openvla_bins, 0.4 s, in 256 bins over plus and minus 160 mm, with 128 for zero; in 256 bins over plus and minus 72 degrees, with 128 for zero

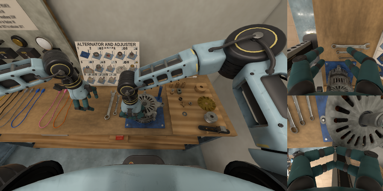R -53 104 497, -1 65 76, 100 5 -3, 0, tips 19 -8 108, 19 9 109, -19 6 108, -19 -6 107. L -258 33 483, 0 58 82, 1 -82 58, 55, tips 19 35 132, 19 -36 131, -19 -35 131, -19 35 131. Base. Head 0 54. Camera 577, 0 -58 -81

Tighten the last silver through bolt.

119 122 132 128 174 192 0 128 130 127 128 126 126 128 126 127 128 130 127 128 128 128 128 128 128 125 128 128 128 128 128 128 128 128 128 128 128 128 128 128 128 128 128
